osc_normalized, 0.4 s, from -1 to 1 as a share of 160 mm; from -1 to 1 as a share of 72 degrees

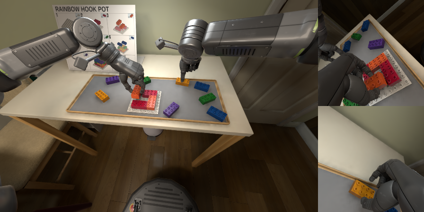R 631 -52 873, 0 0 -100, 98 -21 0, 25, tips 15 19 124, 15 75 126, 6 44 74, -10 41 66, -21 39 60. L 506 145 883, 0 0 -100, 2 100 0, 15, tips 15 -26 124, 16 -67 125, 7 -45 62, -10 -43 56, -22 -42 51. Base. Head 6 39. Camera 199 10 1198, 60 8 -80, 11 -99 -3

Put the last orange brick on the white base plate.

[-0.004, 0.005, -0.107, 0.000, 0.000, 0.000, 0.48, 0.000, 0.000, 0.000, 0.000, 0.000, 0.000, 0.000, 0.000, 0.000, 0.000, 0.000, 0.000, 0.000, 0.000, 0.000, 0.010, -0.001, -0.086, -0.011, -0.029, 0.007, 1.00, 0.000, 0.000, 0.000, 0.000, 0.000, 0.000, 0.000, 0.000, 0.000, 0.000, 0.000, 0.000, 0.000, 0.000, 0.000, 0.000, 0.000, 0.000, 0.000, 0.000]
